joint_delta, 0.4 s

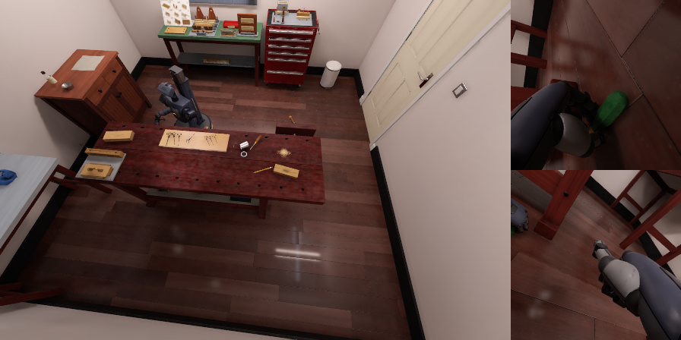R joints -33 14 22 129 50 -55 -33, 353 -294 258, 24 9 -97, 91 33 26, 0, tips 54 100 78, 23 47 56, 5 45 53, -12 42 47, -29 44 50. L joints 16 8 -45 58 -5 -22 -10, 524 65 17, 38 26 -88, -58 81 -1, 14, tips 16 -36 123, 21 -64 125, 4 -65 125, -12 -60 122, -28 -62 109. Torso joints 157. Base. Camera 840 1716 2207, -36 -26 -90, -58 81 -1

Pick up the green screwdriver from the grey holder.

Ri500502499m500502499r500502499l500501499 L488515498556506459497486t500491498i500506498m499506498r500500500l500501500 B500500500
